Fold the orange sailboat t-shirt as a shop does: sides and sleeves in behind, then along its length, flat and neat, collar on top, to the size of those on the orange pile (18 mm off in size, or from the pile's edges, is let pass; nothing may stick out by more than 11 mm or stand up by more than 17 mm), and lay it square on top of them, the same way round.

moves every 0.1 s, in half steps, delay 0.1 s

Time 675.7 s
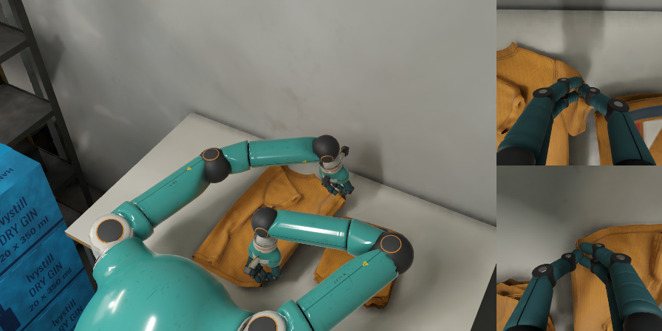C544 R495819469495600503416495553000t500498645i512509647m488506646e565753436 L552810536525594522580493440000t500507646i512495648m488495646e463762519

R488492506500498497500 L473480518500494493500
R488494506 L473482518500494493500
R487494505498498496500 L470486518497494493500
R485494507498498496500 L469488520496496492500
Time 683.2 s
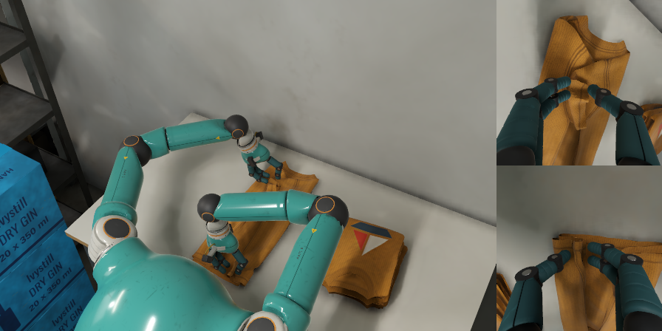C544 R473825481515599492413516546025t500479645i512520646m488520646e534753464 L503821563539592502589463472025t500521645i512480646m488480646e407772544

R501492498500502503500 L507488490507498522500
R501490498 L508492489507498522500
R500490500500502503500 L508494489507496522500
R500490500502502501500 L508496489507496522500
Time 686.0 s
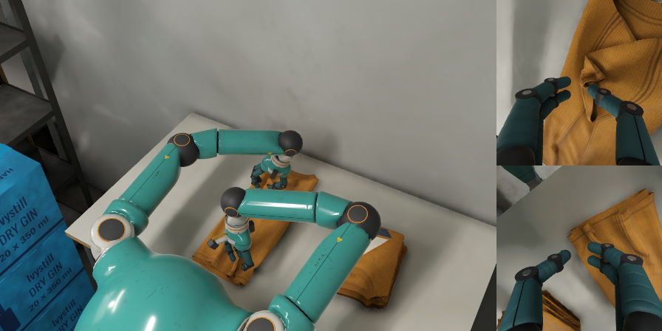C544 R480812478499600500449499586025t500479645i512520646m488520646e550745451 L497822556468592521591536480025t500521645i512480646m488480646e442763535

L478496504e479492509
L477496505
L479498505500502500500
L479500505500502497500
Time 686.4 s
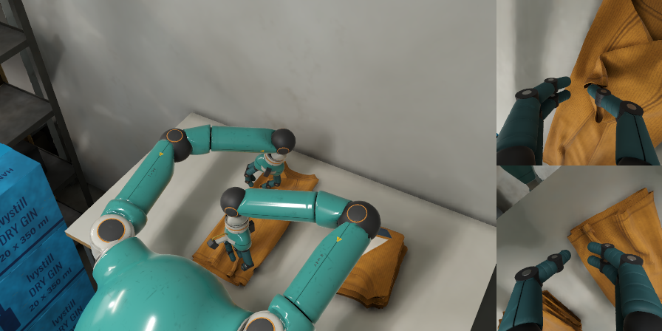C544 R480812478499600500450499586025t500479645i512520646m488520646e549744451 L492821557468593521591536480025t500521645i512480646m488480646e437761537

L479502505500502497500
L477502505498502496500
L479502505498502496500
L479502505498502496500
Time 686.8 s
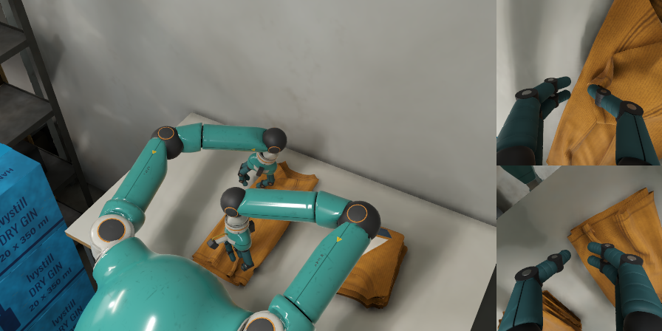C544 R480812478499600500450500586025t500479645i512520646m488520646e549744451 L487822558471594521592533478025t500521645i512480646m488480646e429760540

L482502504500504497500
L483500503498504496500
L486498502496504495500
L486494502496506495500
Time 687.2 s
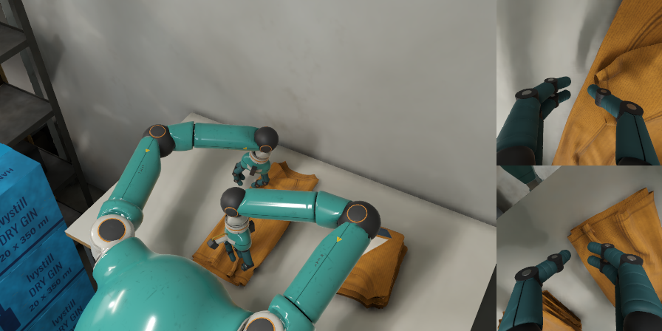C544 R480812478499600500450500586025t500479645i512520646m488520646e549744451 L484822559475595520592530475025t500521645i512480646m488480646e425760541

L487492501496506495500
L489488502496506495500
L492488501497506498500
L494488501497504498500
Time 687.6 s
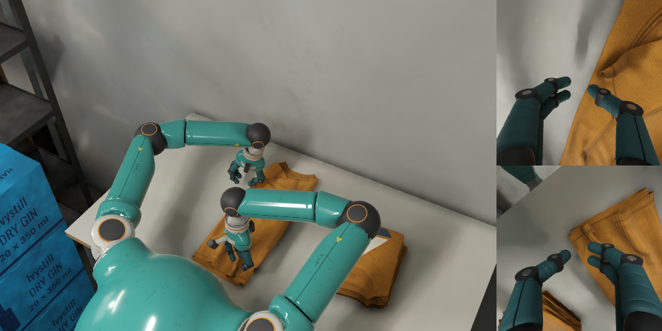C544 R480812478500600500450500586025t500479645i512520646m488520646e549744451 L481820559479596519592526469025t500521645i512480646m488480646e418759542

L496490499497504498500
L497492500
hold
hold
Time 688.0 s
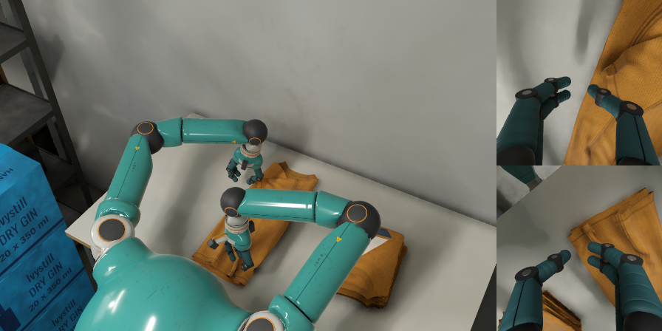C544 R480812478500600500450500586025t500479645i512520646m488520646e549744451 L480818560480596518591524467025t500521645i512480646m488480646e417758542

hold
R500494500 L500496500
R500484500e503508502 L500482500501500498500e496492499
R500468500501500498500e503504502 L500464500e498480496
R500456500e501490498 L500452500e497470493
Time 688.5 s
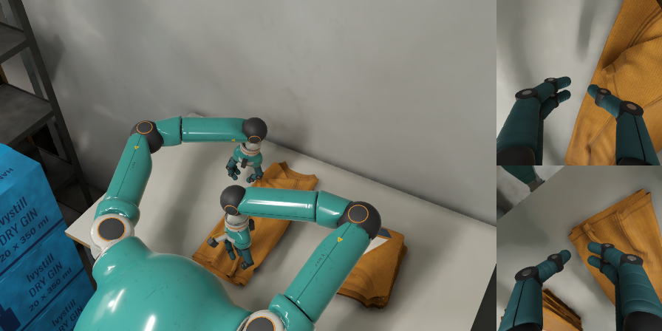C544 R480809478500600500450500586025t500479645i512520646m488520646e550745451 L480815560481597518591524467025t500521645i512480646m488480646e417758542

R500446500e499476494 L500444500e501462491
R500444500503500500500e499470492 L500440500501500498500e500458490
R500450500e497468490 L500448500e498458489
R500458500e495466489 L500456500e501458488
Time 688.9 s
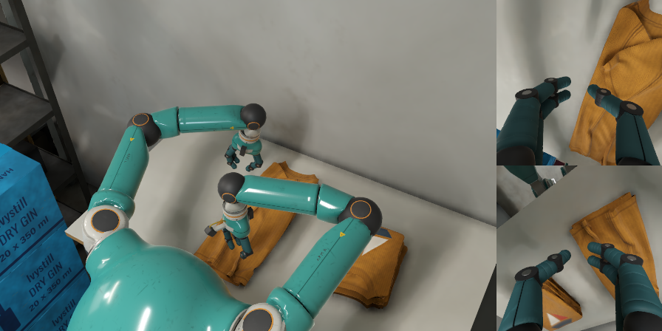C544 R480796478501600502450498586025t500479645i512520646m488520646e549738450 L481801559482597519592523467025t500521645i512480646m488480646e416747540

R500466500e495470489 L499466502e502464487
R500464500e492468487 L498462499502500501500e502460484
R500458500e490464483 L500456500e501454481
R498460499e491466481 L500460500e502456480
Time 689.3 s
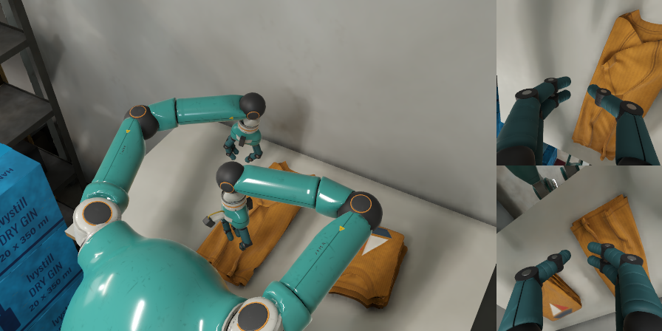C544 R480789478501600502450499586025t500479645i512520646m488520646e548733447 L480793560482596520592524468025t500521645i512480646m488480646e417740538

R498466499e489472480 L498470499e503462478
R500472500e489476477 L500476500e504466473
R502482501499500502500e487484474 L500490500497500500500e510472468
R502500501496500502500e493506485 L500510500496500502500
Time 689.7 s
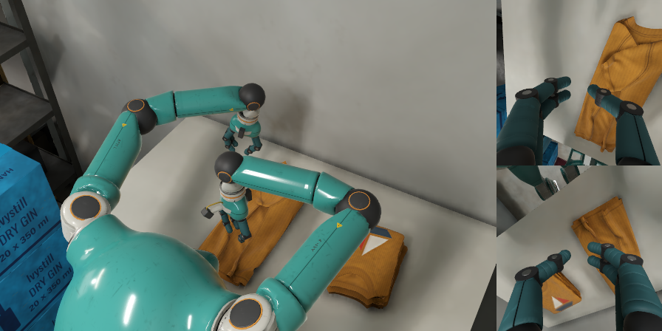C544 R480781478501600502450499586025t500479645i512520646m488520646e546726443 L480786560482596519592524468025t500521645i512480646m488480646e418731533

Re500514497 L500514500
R500508500
hold
hold
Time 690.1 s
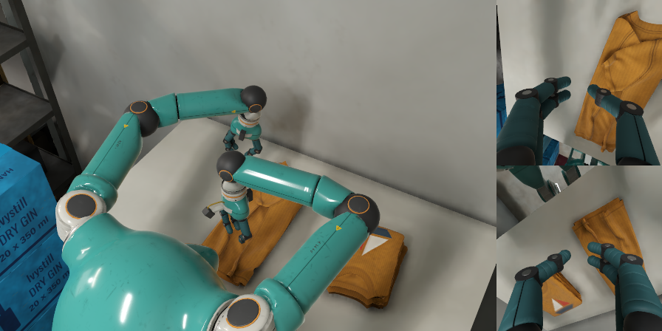C544 R480782478500600500450500586025t500479645i512520646m488520646e545728441 L480789560481597518591524467025t500521645i512480646m488480646e419731530

R501500498500502500500t500496500i500504500m500504500 L496496495500504500500t500504500i500496500m500496500
R502502501499504502500t500493500i500507500m500507500 L494498491500508497500t500507500i500493500m500493500
R503502502500506503500 L489500487500512497500m500494500
R504502501500510503500 L486502482500516497500
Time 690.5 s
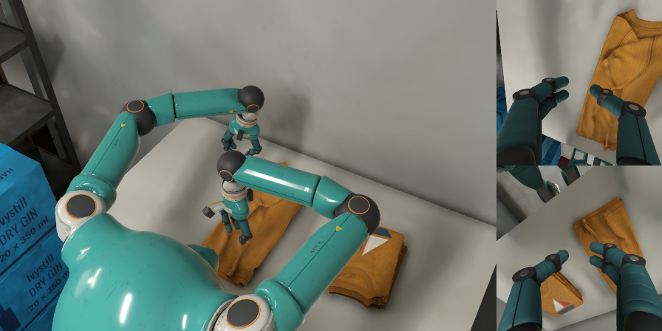C544 R480783478499600499451500587033t500474645i512525646m488524646e545728441 L480788558482597518590523463034t500526645i512475646m488475647e417730530

R506506499500512503500 L485502477500520497500
R504508501500514503500 L482502473499524494500
R504510501500516503500 L478504469499528494500
R504510501499516504500 L474506467499530494500
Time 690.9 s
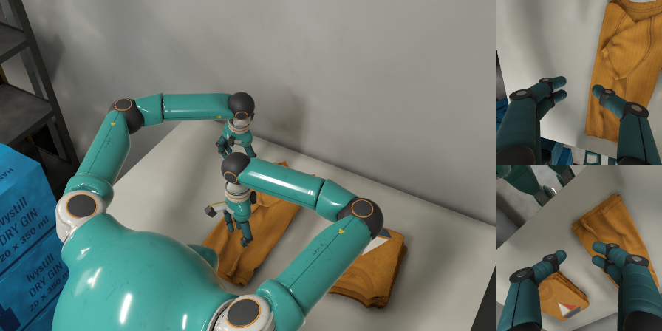C544 R481784478497600500460498592038t500472645i512527646m488527646e547729440 L476789553488597520584521449038t500528645i512473646m488473647e409730532

R504512501499518504500 L474508464499532494500
R504512501499518504500 L477506464497532493500
R504512501499518504500 L478508465497530493500
R504512501499518504500 L477508467499530494500
